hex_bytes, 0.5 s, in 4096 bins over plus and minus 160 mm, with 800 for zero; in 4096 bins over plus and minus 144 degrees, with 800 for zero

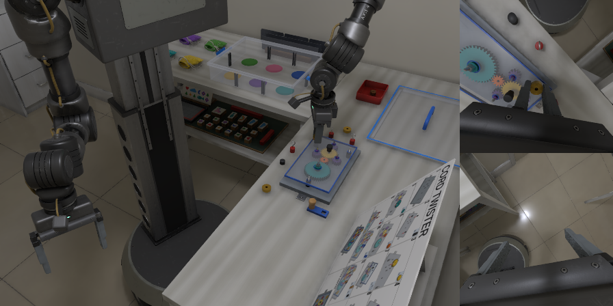R -362 694 503, 4 97 -26, -80 -13 -58, 110. L 237 737 945, 0 100 0, 6 0 100, 23. Base. Camera 789, -3 64 77, 100 4 0

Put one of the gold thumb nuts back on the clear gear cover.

8008008008008008000007FF7F5800807802535A95800800800
